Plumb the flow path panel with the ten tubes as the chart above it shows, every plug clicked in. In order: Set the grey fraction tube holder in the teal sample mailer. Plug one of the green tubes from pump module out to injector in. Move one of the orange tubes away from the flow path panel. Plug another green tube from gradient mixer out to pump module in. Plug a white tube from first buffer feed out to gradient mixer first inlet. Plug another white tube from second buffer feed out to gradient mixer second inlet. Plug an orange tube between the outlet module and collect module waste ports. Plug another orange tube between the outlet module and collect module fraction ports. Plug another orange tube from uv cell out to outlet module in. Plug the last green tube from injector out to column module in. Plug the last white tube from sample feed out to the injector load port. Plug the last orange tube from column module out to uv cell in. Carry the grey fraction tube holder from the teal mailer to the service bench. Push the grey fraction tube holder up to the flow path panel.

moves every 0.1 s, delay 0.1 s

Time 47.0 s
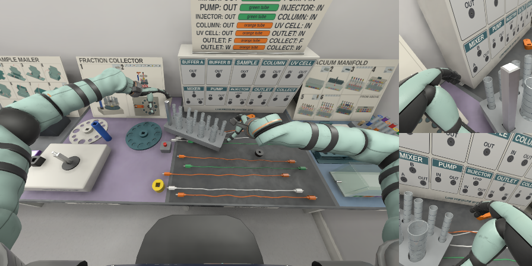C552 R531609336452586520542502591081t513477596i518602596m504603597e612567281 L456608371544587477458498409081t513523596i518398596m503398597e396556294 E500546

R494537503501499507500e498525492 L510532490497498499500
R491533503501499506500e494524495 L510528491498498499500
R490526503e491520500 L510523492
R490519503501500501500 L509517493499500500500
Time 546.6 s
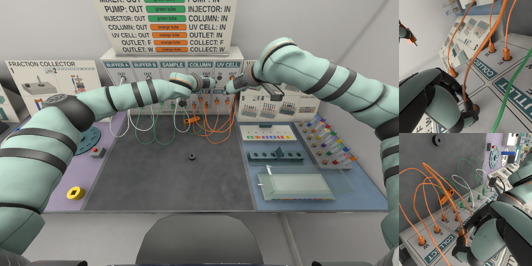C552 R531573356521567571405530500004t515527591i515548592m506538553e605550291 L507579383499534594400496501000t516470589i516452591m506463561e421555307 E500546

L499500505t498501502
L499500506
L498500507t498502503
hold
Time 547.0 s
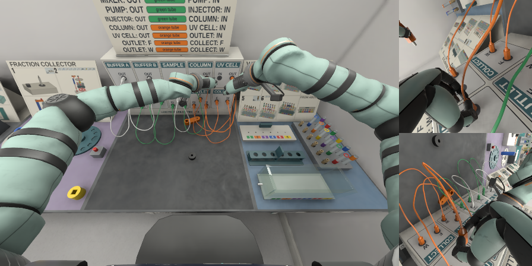C552 R531573356521567571405530501004t515527591i515548592m506538553e604550292 L507579384500534594400496501000t516469589i515451591m506463562e422555308 E500546

Lt497503504
hold
Lt497504504
hold
Lt497505504i500499502
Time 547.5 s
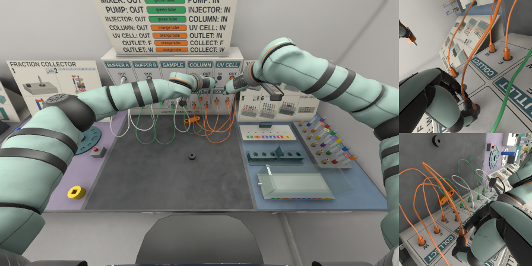C552 R531573356521567571405530501004t515527591i515548592m506538553e604550292 L507579384500534594400496501000t515468589i515450591m506463562e422555308 E500546

hold
L497501507t496506505
hold
Lt496506505i499499502
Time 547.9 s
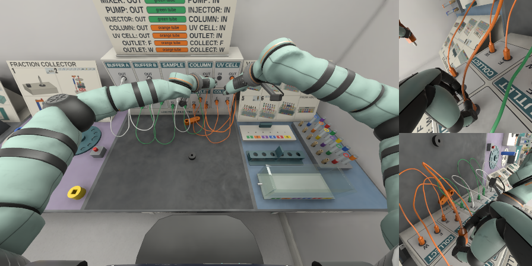C552 R531573356521567571405530501004t515527591i515548592m506538553e604550292 L507579384500534594400496501000t515469590i516451591m506463562e421556308 E500546

L497500507
Lt497506505i499498502
Lt497506504
hold
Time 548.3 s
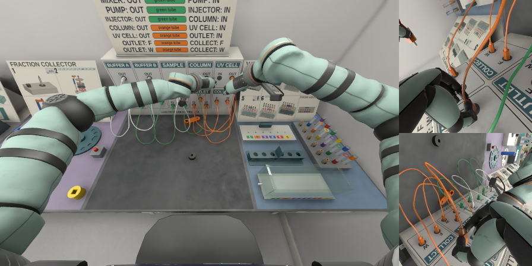C552 R531573356521567571405530501004t515527591i515548592m506538553e604550292 L507579384500534594400496501000t514470590i515452591m506463562e421556308 E500546

Lt497507504
Li499497502
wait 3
Li499496502
Lt498507505
hold
L498501508t498508505i499496502
hold
L498501509i499496502
hold
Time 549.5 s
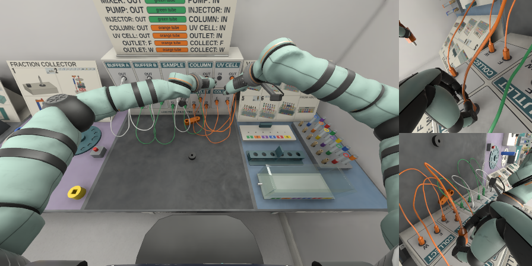C552 R531573356521567571405530501004t515527591i515548592m506538553e604550292 L507579384500534594400496501000t515470590i515451591m506463562e422556308 E500546

L497501510
hold
L497501511i499496503
Lt498507504
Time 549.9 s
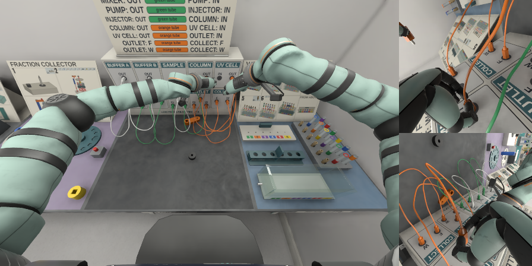C552 R531574356521567571405530501004t515527591i515548592m506538553e604550292 L507579385500534594400496501002t515471591i515450591m506463562e422555308 E500546

L497500509t498507504
L497501509
L497501510
L498501510
